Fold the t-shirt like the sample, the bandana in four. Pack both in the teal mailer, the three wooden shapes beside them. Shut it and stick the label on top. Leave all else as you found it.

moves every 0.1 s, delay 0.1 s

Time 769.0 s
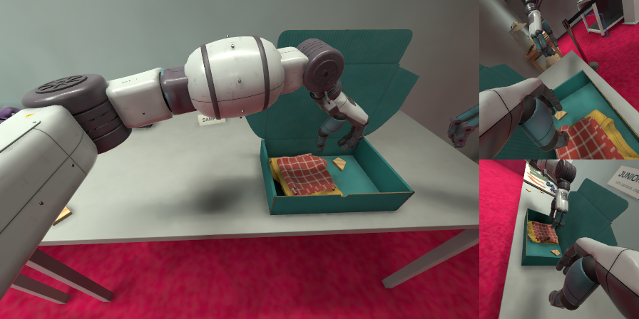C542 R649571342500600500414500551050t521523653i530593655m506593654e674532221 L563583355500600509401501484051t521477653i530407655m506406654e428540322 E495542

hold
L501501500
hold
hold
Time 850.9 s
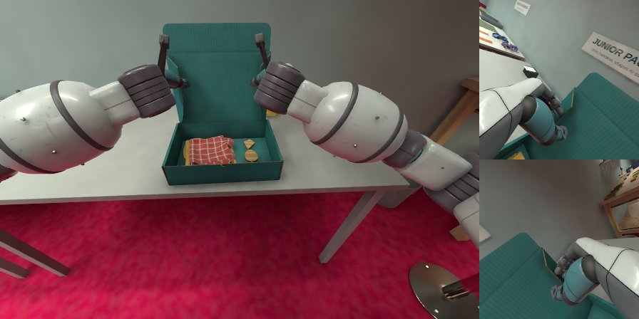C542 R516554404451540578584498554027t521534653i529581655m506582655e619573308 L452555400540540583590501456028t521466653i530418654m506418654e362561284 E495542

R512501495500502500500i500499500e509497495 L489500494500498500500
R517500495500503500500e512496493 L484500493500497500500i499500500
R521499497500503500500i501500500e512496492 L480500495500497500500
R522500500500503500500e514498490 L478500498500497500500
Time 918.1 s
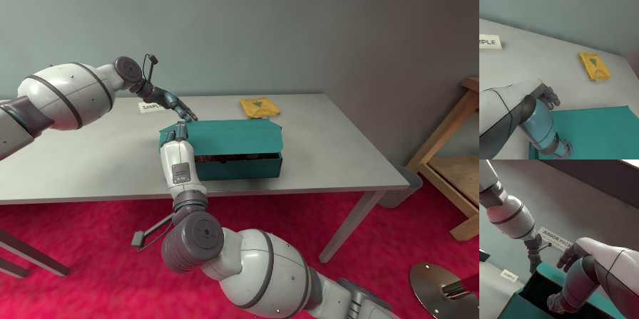C542 R461580343481547586490412546064t522516653i530600655m506601655e570642269 L451595413573560468505448415088t521496653i530388654m506387655e375552298 E495542

R500506500t500507500i500495500m500497500
R500506500t500501500i500498500m500498500
R500506500t500501500m500499500
R500506501t500504500i500496500m500497500 Lt498500501
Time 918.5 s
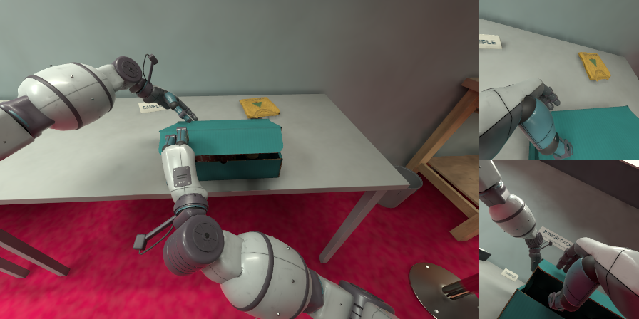C542 R461583343481547586490412546058t522519653i530597655m506599655e571643268 L451595413573560468505448415088t521496653i530388654m506387655e375552298 E495542

R500506502t500501500i500499500m500499500
R499506502t500502500i500498500m500499500
R499506503t500499500m500499500
R500506504m500498500
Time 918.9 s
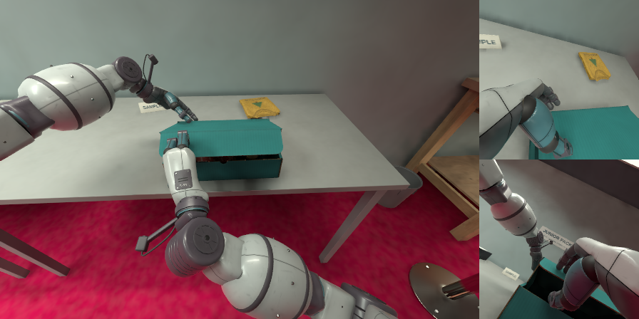C542 R460585344481547586490412546055t522521653i530596655m506597654e572643267 L451595413573561468505448415088t520496654i530388654m506387655e375552298 E495542

R500506505 Lt499501499
R500505505 Lt501501499
R500505505m500499500
R500505504 Lt502500500
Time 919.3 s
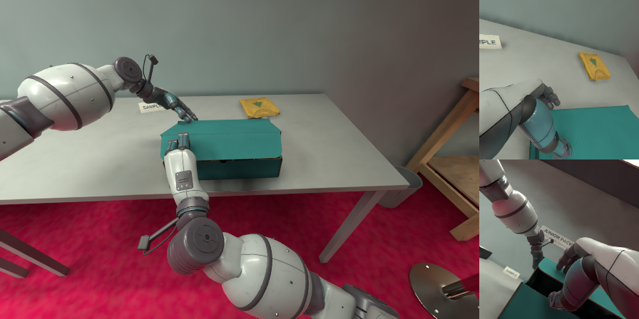C542 R460587345481547586490412546055t522520653i530595655m506596654e573643267 L451595413573561468505449414089t520497653i530388654m506387655e375552298 E495542

R500505505
R500505505t500501500
R500505506
R500505506
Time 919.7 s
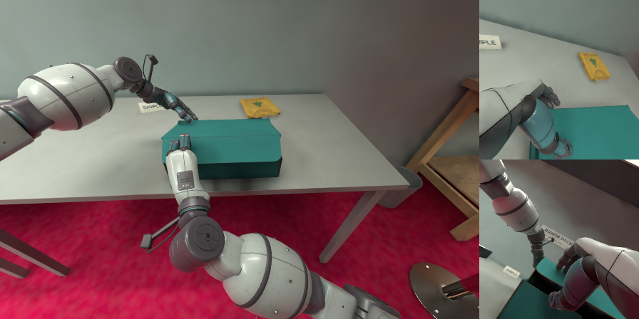C542 R460589347481547586490412546054t522520653i530595655m506595654e574643266 L451595413573561468505449414089t521497653i530388654m506387655e375552298 E495542

R500504506i500499500
R499504506m500500501
R499504506 Lm500502500
R499504507
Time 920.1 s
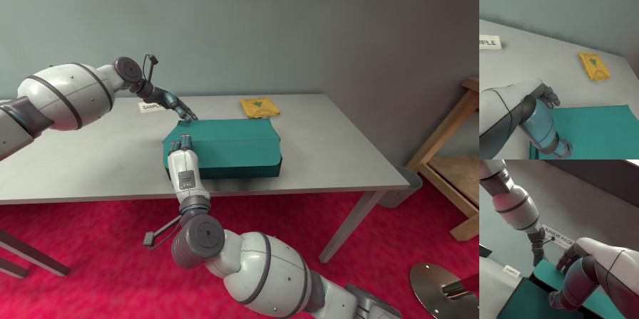C542 R460590349481547586490412546053t522521653i530595655m506594654e574643267 L451595413573561468505449414089t521497653i530388654m506386655e375552298 E495542

R500504507t500501500
R500503508 Lm499505500
R499503508
R499504509t500503500 Lm499508500
